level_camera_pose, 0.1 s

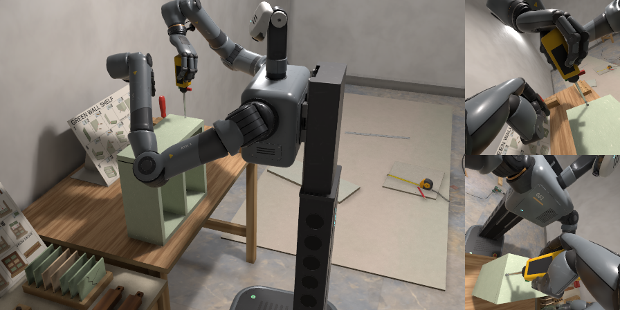R -178 611 1678, -23 96 -14, 61 3 -79, 39, tips 16 19 123, 26 71 125, 6 77 125, -14 67 121. L -292 661 1645, 14 95 28, -15 30 -94, 0, tips 23 -44 81, 23 -47 124, 6 -44 75, -13 -40 67. Base. Camera 1092, -1 48 88, 100 1 0
R455653670477596486561503421039t500500500i500500500m500500500r500500500 L427665661514595528485530406000t500500500i500500500m500500500r500500500 B500500500

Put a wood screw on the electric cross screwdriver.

R455654670477596486561503421024t510555472i497463483m500478491r501492497 Lt500499500
